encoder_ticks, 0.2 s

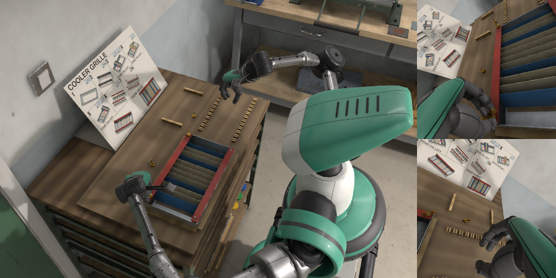R joints 117 75 -77 131 77 -100 72, 432 -263 192, -1 0 -100, 94 -35 -1, 22, tips 15 28 125, 24 65 125, 6 65 125, -10 40 66, -22 39 60. L joints 111 56 -98 97 111 -56 -26, 548 157 76, 0 0 -100, -47 88 0, 8, tips 16 -34 125, 24 -57 125, 6 -56 125, -10 -42 56, -22 -41 51. Torso joints 201. Base. Camera 121 662 1080, 26 -61 -75, -91 -40 1
3377,2900,1176,3543,2923,909,2863,22,15,28,125,24,65,125,6,65,125,-10,40,66,-22,39,60,3309,2689,934,3156,3316,1409,1753,8,16,-34,125,24,-57,125,6,-56,125,-10,-42,56,-22,-41,51,201,0,0,2048

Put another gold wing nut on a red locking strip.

3377,2900,1176,3544,2924,909,2864,22,15,28,125,24,65,125,7,65,125,-10,40,66,-21,39,60,3312,2696,934,3167,3310,1410,1757,11,16,-32,125,24,-59,125,6,-59,125,-11,-42,57,-21,-41,51,201,0,0,2048
